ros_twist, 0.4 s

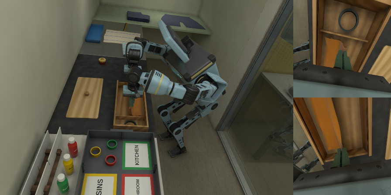R 566 11 94, 0 0 -100, 93 -36 0, 2. L 646 220 93, 0 0 -100, 93 -36 -1, 2. Base. Camera 1034 1025 874, -40 -67 -62, -90 41 14

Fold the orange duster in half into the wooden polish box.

right_twist: {linear: {x: 0.093, y: -0.035, z: -0.116}, angular: {x: 0.00, y: 0.00, z: 0.00}}
right_gripper: {position: 0.004}
left_twist: {linear: {x: 0.092, y: -0.035, z: -0.115}, angular: {x: 0.00, y: 0.00, z: 0.00}}
left_gripper: {position: 0.000}
cmd_vel: {linear: {x: 0.000, y: 0.000}, angular: {z: 0.000}}
